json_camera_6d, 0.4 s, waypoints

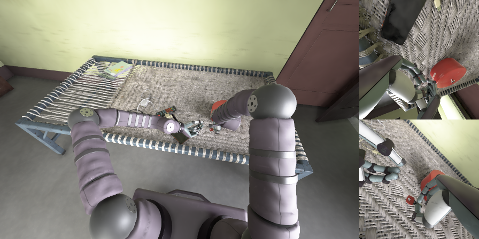R 231 67 947, 0 63 77, -5 -77 63, 0, tips 17 31 121, 17 50 122, 7 38 66, -9 36 58, -23 35 52. L 133 25 892, 93 -29 23, 0 -63 -77, 16, tips 15 -27 139, 24 -58 141, 6 -58 141, -9 -32 70, -22 -32 63. Camera 1266, 0 -64 -77
{"right": {"position": [0.231, 0.067, 0.947], "rotation": [-0.999, 0.034, -0.032, -0.047, -0.774, 0.631], "gripper": 0.000, "thumb": [0.017, 0.031, 0.121], "index": [0.017, 0.050, 0.122], "middle": [0.007, 0.038, 0.066], "ring": [-0.009, 0.036, 0.058], "little": [-0.023, 0.035, 0.052]}, "left": {"position": [0.133, 0.025, 0.892], "rotation": [-0.370, -0.718, 0.589, -0.001, -0.634, -0.773], "gripper": 0.016, "thumb": [0.015, -0.027, 0.139], "index": [0.024, -0.058, 0.141], "middle": [0.006, -0.058, 0.141], "ring": [-0.009, -0.032, 0.070], "little": [-0.022, -0.032, 0.063]}}

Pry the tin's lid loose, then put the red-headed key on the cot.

{"right": {"position": [0.314, 0.045, 0.925], "rotation": [-0.999, -0.030, 0.024, 0.039, -0.772, 0.635], "gripper": 0.000, "thumb": [0.017, 0.037, 0.119], "index": [0.018, 0.044, 0.119], "middle": [0.007, 0.038, 0.066], "ring": [-0.009, 0.036, 0.058], "little": [-0.023, 0.035, 0.052]}, "left": {"position": [0.203, 0.033, 0.890], "rotation": [-0.371, -0.718, 0.589, 0.001, -0.635, -0.773], "gripper": 0.016, "thumb": [0.015, -0.027, 0.139], "index": [0.023, -0.058, 0.140], "middle": [0.006, -0.058, 0.140], "ring": [-0.009, -0.032, 0.069], "little": [-0.022, -0.032, 0.063]}}
